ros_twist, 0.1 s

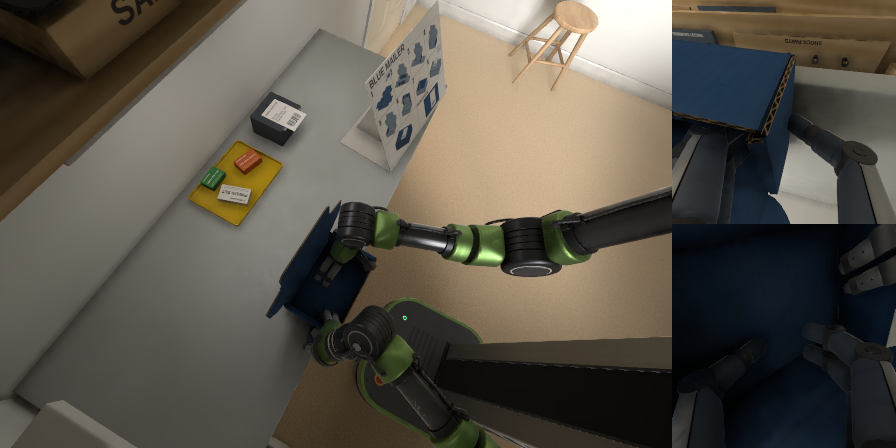R 509 -6 832, 11 55 -83, 15 82 56, 34, tips 0 -25 146, 12 25 147, -12 25 146. L 479 116 824, 39 -23 -89, 12 97 -20, 5, tips 0 11 142, 12 -12 144, -12 -11 146. Base. Camera 470 178 1617, 10 -38 -92, -89 -45 9

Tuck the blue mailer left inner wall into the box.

right_twist: {linear: {x: 0.027, y: 0.070, z: 0.155}, angular: {x: -0.26, y: -0.06, z: 0.13}}
right_gripper: {position: 0.059}
right_thumb: {thumb_x: 0.000, thumb_y: 0.000, thumb_z: 0.000}
right_index: {index_x: 0.000, index_y: 0.000, index_z: 0.000}
right_middle: {middle_x: 0.000, middle_y: 0.000, middle_z: 0.000}
left_twist: {linear: {x: 0.000, y: 0.002, z: -0.003}, angular: {x: 0.00, y: 0.00, z: 0.00}}
left_gripper: {position: 0.000}
left_thumb: {thumb_x: 0.000, thumb_y: 0.012, thumb_z: 0.013}
left_index: {index_x: 0.000, index_y: 0.000, index_z: 0.000}
left_middle: {middle_x: 0.000, middle_y: 0.000, middle_z: 0.000}
cmd_vel: {linear: {x: 0.000, y: 0.000}, angular: {z: 0.00}}
